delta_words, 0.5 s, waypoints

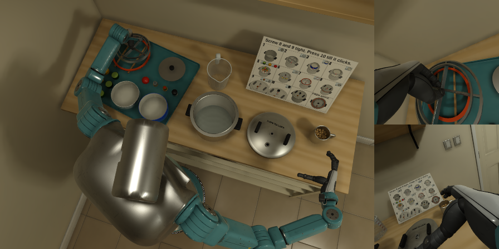R 455 1176 200, -50 42 75, 82 -3 56, 96, tips 15 -30 113, 21 123 113, 4 123 114. L -342 1256 822, 3 99 -16, 15 -16 -98, 11, tips 17 -35 123, 19 -56 124, 5 -66 125. Base. Camera 1395, -5 95 30, 100 5 0

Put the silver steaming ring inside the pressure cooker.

R right 0t500500500i500500500m500500500 L right 82 up 57 near 76 cw 18 close 11t501470485i501521489m500511495 B500500500
